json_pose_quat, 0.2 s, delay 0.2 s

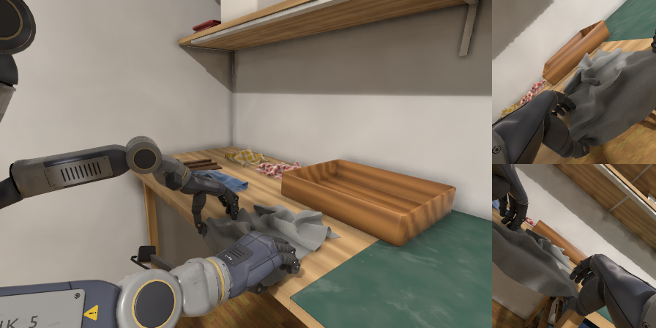R 403 -108 768, 64 8 -76, 76 10 64, 32, tips 15 23 124, 21 70 125, 4 70 125, -13 71 122, -27 73 109. L 427 112 766, 20 -2 -98, -97 12 -20, 71, tips 16 -3 125, 21 -88 126, 4 -92 125, -12 -87 122, -27 -89 109. Base. Camera 143 -398 1070, 56 78 -27, 81 -58 1
{"right": {"position": [0.403, -0.108, 0.768], "rotation": [0.227, 0.622, 0.704, 0.257], "gripper": 0.032, "thumb": [0.015, 0.023, 0.124], "index": [0.021, 0.070, 0.125], "middle": [0.004, 0.070, 0.125], "ring": [-0.013, 0.071, 0.122], "little": [-0.027, 0.073, 0.109]}, "left": {"position": [0.427, 0.112, 0.766], "rotation": [0.067, -0.660, 0.745, -0.076], "gripper": 0.071, "thumb": [0.016, -0.003, 0.125], "index": [0.021, -0.088, 0.126], "middle": [0.004, -0.092, 0.125], "ring": [-0.012, -0.087, 0.122], "little": [-0.027, -0.089, 0.109]}, "base": [0.000, 0.000, 0.000]}

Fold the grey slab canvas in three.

{"right": {"position": [0.404, -0.108, 0.768], "middle": [0.004, 0.070, 0.126]}, "left": {"position": [0.424, 0.113, 0.770], "rotation": [0.115, -0.653, 0.737, -0.130], "gripper": 0.072, "thumb": [0.015, -0.003, 0.124], "index": [0.021, -0.090, 0.126], "middle": [0.004, -0.090, 0.125], "ring": [-0.012, -0.090, 0.122], "little": [-0.027, -0.091, 0.108]}}
